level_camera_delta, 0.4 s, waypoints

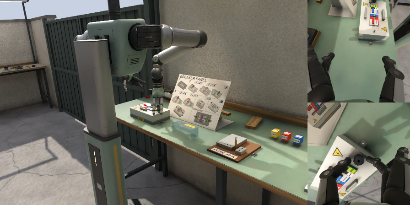R 4 516 1524, 0 100 -1, -16 -1 -99, 37, tips 0 -28 145, 23 95 136, 0 26 147, -23 93 137. L -181 450 1850, 46 73 -51, -75 2 -66, 123, tips 0 71 145, 23 -103 129, 0 -70 147, -23 -102 129. Base. Camera 603, -2 29 96, 100 6 0

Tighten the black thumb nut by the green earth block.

R500500500500404501501t500500500i500504497m500500500r500510492 L500500500500501500501t500500500i500501500m500500500r500500500 B500501500
